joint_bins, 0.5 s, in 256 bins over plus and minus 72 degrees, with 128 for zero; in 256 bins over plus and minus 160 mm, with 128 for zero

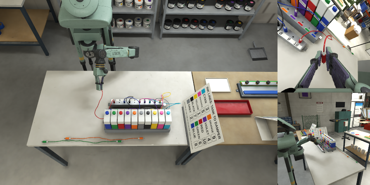R joints -92 83 48 144 -84 -86 91, 612 105 176, 76 -5 -65, 40 -75 53, 12. Torso joints 608. Base. Camera 1396 329 1434, -51 4 -86, 3 100 3

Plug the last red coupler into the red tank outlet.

111 98 142 114 151 159 216 0 126 128 128 128
